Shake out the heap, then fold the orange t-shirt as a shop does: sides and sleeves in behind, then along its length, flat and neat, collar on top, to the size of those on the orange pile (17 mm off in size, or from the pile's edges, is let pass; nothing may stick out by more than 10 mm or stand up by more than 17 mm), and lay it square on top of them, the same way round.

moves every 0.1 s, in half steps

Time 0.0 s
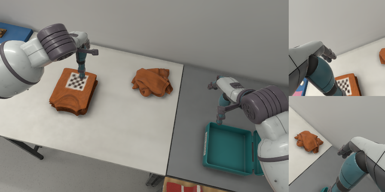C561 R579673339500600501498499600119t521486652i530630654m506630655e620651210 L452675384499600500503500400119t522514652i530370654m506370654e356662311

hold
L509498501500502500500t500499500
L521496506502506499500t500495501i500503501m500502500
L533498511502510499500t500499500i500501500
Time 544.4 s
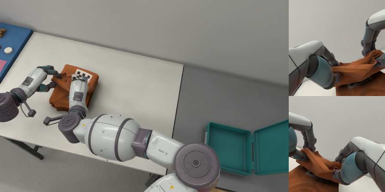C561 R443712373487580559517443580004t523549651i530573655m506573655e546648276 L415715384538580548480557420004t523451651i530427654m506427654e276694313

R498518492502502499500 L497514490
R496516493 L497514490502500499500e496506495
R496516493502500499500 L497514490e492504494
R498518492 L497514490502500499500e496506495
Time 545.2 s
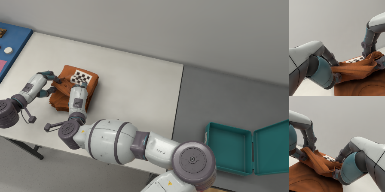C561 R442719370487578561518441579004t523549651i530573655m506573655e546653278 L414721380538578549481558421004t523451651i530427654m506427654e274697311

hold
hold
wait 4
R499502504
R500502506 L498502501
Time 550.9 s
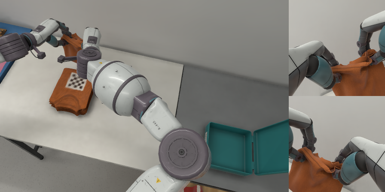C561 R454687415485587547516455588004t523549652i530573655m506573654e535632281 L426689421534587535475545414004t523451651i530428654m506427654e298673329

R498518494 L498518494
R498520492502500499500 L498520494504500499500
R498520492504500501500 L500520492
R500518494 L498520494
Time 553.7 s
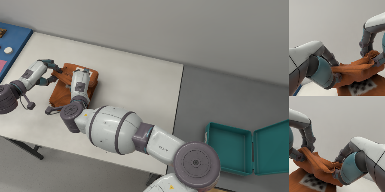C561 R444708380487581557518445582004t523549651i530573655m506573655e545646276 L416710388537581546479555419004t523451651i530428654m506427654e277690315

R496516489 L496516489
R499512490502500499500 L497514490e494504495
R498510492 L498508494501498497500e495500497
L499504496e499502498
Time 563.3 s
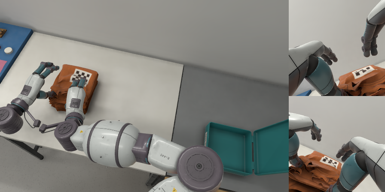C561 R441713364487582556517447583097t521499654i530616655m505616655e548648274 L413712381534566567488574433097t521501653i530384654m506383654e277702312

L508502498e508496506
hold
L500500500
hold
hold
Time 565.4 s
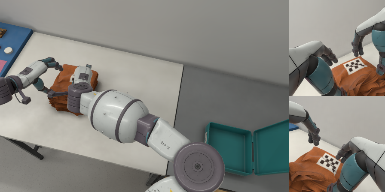C561 R445711379480596521513481597080t521508653i530608655m506607655e543635274 L415708381529593524472532410085t522494654i530390655m506388654e280682318

R505506536486496502500i500497500 L514502538475506508500t500499500i500501500
R504510532488496502500t500504500i500497500m500497500 L516512539475506508500t500495500i500504500m500504500
R506512532488498502500t500503500i500497500 L517522541475506508500t500499500i500501500m500503500
R505516530487498500500i500497500m500498500 L517528541479504507500t500498500i500502500m500501500
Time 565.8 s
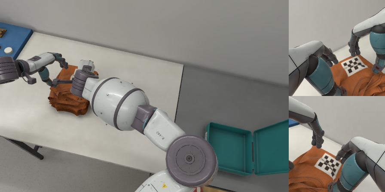C561 R446713386478597511511492599072t521512653i530605655m506603655e539634278 L418710389525597504467512407077t522490654i530394655m506392654e288678324

R503518522492498500500t500503500i500499500e489510518 L514530531485504505500t500502500i500499500m500501500
R502516514496498501500t500508500i500496500m500496500e495512512 L509530522489502504500
R502516506498500501500t500501500i500499500m500500499e498508507 L505526511
R500516500t500498500m500501500e498510507 L503520501
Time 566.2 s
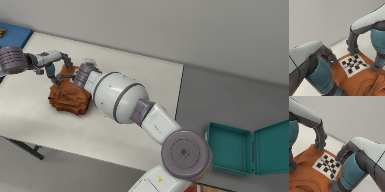C561 R446716389478597506509496600064t522517653i530602655m506601655e537635281 L420716394522597494465502407079t521492654i530393655m506392654e294679327

R499518498 L499518498
R500516500t500498500 L498518501
R500514500 L500516500
R500512500 L500514500
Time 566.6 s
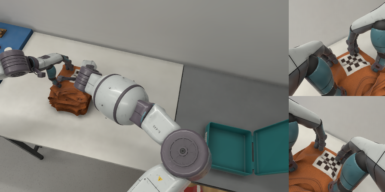C561 R446719389478597506510496599068t521514653i530602655m506603655e537637282 L420720394522597495465503406079t521492654i530393655m506392654e293682326

R500508500
hold
hold
hold
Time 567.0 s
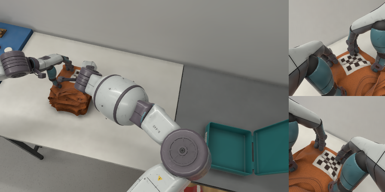C561 R446721389478597506510496599068t521514653i530602655m506603655e537637282 L420721393522597495465503406079t521492654i530393655m506392654e293682326

R500504500m500499500 L500504500
R500508500 L500506500498500501500e500496500
Le500494500
hold
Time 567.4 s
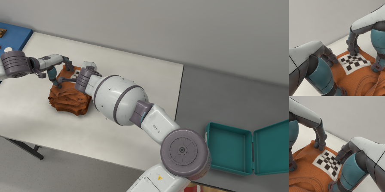C561 R446722389478597506510496599068t521514653i530602655m506602655e537638282 L420722393522597494465502406079t521492654i530393655m506392654e293681326

hold
L500502500
hold
R500502500498500501500t500498500i500502500m499502500 Lt500502500i500498500m500498500
R499502498t500497500m499503499 Lm500497500
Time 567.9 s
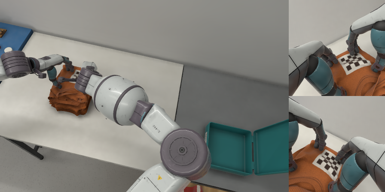C561 R446722389478597505510497599070t521513653i530603655m506603655e537638282 L420722393522597494465502406081t521493654i530392655m506392654e294681326

R499504496497500499500t500498500 L499502498498502501500t500502500i500497500m500496500
R501502496t500496500i500503500m500505500 L499502496t500503500i500497500m500495500
R500502494t500498500i500502500m500503500 L498502494
R500502494t500494500i500505500m500506500 L498502494t500505500i500497500m500495500
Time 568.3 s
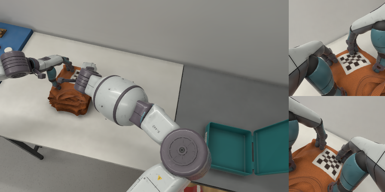C561 R446722388478598505510498599076t521511653i530606655m505607654e537637282 L420723393521597493464501407087t521495654i530389655m506387654e293682326

R498502494t500496500i500502500m500503500 L499500496t500505499i500497500m500496500
R498502494t500492499i500504499m500506500 L499500496t500506499i500496500m500494500
R500502494m500504500 L497502497i500497500
R501500496t500491500i500505500m500507501 L497502497t500503500i500496500m500494500
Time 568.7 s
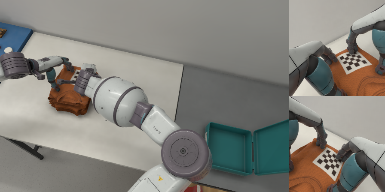C561 R446722386478598505510497599088t521503653i530610654m506613654e537637282 L420723392521597493464501407098t521501653i530384655m506381654e293682326

R499500496t500495500i500502500m500503500 L499500496i500498500m500497500
R498502494501500502500t500494500i500504500m500505500 L499500496t500503501i500496500m500495500
R500502494t500496500i500503500m501505500 L499502496i500498500m500497500
R500502494500500500500t501492499i500506500m501508500 L499502496t500504500i500496500m499496500
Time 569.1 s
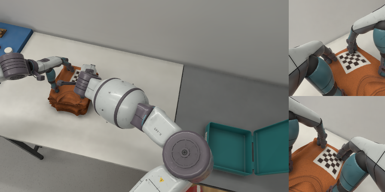C561 R446722385478597505510497599099t521497653i530615655m506618654e538637281 L419723391521597493464501407105t521504654i530380655m506377654e292682326

Rt501493499i500505500m501508500 L499500496
R499502498t500495500i500504500m500506500
hold
Rt500500501m499502500 Lt500498500i500501500m501500500
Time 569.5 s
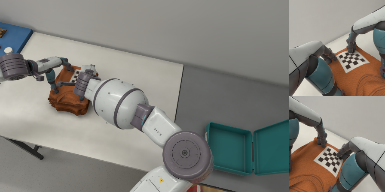C561 R446722385478597505510497599111t521491653i530620655m506624654e538637281 L419723390521597493464501407109t521506653i530378655m505375654e292682325

Rt500505501i500498500m499500500 Lt500494501i499504501m501502500
Rt500508501i500496500m500499500 Lt500493501m500503500
R499502498t500505500i500498500m500499500 L499502498t500497501i500501500m500502500
R498502494t500499500i500503500 L499502496502498499500t500504500i500497499m500501500
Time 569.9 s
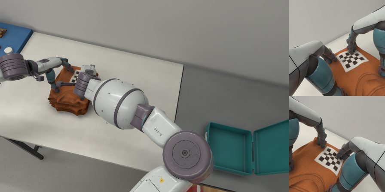C561 R446722384478597505510497599103t522497654i530617655m506623654e538637281 L419723390521597493464502407101t521501654i530381655m506377654e292682325

R500500494t500494499i500508500m500502500 L498500494t500510499i500493499m500497500
R500500494t500497499i500504500m500499500 L496500495500500500500t500507499i500495499m500499500
R498502494t500495499i500504500m500502500 L497500497t500506499i500496500m500495500
R498502494i500501500 L499502496i500498500m500497500
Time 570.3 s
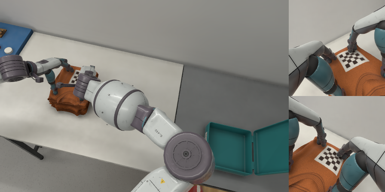C561 R446722383478597505510497599111t522493653i530624655m506624654e539637280 L419723389522597494464502407114t521509653i530375655m506374654e291682325

R498502494t500493499i500503500m499505501 L499502496t500505499i500496499m500494500
R500502494t500492498i500505499m499507501 L499500496m500495500
Rt500493497
R500502500500500500500t500495498m500504500 Lm500498500
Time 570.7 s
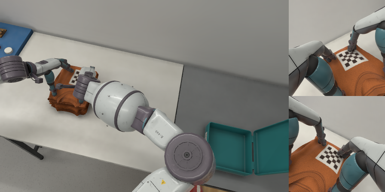C561 R446722382478597505510497599119t522485651i530629654m506631655e539637280 L418723388522597494464502407119t521513652i530373654m506368655e290682325

Lm500500499
Rt500499499m500502499 L500502500m500501500
Rt500501500
R500500500t500502501 Lm500501500
Rt501505502 Lm500501500
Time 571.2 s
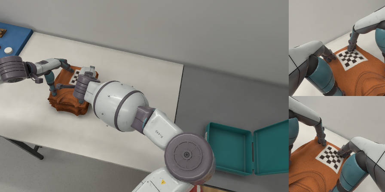C561 R446722382478597505510497599119t521484651i530629654m506632654e539637280 L418723388522597494464502407119t521514652i530373654m506369654e290682325

Rt501506502
Rt501505501m500501500
Rt500504501m500500499
Rt500503500
hold
Rm500500501
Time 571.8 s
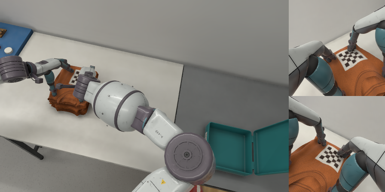C561 R446722382478597505510497599119t522491652i530629654m506631654e539637280 L418723388522597494464502407119t521514652i530373654m506369654e290682325

Rm500499501
hold
hold
hold
hold
hold
Rm500499500
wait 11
Rm499499501
hold
hold
Rt499501500m500499500
hold
hold
hold
hold
hold
hold
Rt500500501
hold
Rt501500500
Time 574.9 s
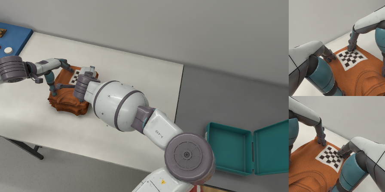C561 R446722382478597505510497599118t522491653i530629654m506630655e539637280 L418723388522597494464502407119t521514652i530373654m506369654e290682325

hold
Rm501500499
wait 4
Rm499500501
hold
hold
hold
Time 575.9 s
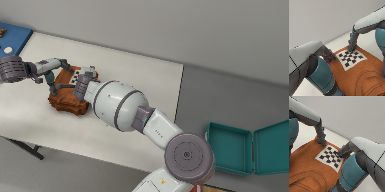C561 R446722382478597505510497599118t522491652i530629654m506630655e539637280 L418723388522597494464502407119t521514652i530373654m506369654e290682325

hold
hold
hold
Rm500499500
hold
hold
hold
hold
hold
Rt499500500
hold
hold
hold
hold
hold
Rt501500500
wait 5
R500498500 L500496500
R500492500 L500490500
R500486500 L500486500
R500482500t499501501i500497501m500496500 L500484500t500499500m500501500
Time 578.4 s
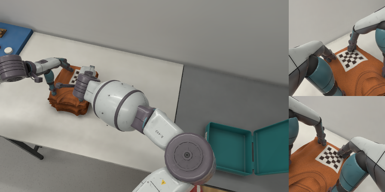C561 R446721382478597505510497599118t522491652i530629654m506630655e539636279 L418721388522597494464502407119t521514652i530373654m506369654e290682325

R499476498t499496500i499500500m500499500 L499476498e496484499
R498470494t499499501i500498501m500497500 L498470494t500499500i500499499m500502500e496480499
R497468490t500498500i500501500m500501500 L499468490t500499501i500499500e497484499
R496468489i500499500m500499500e507490487 L498468488i500499500m500502500e495486497
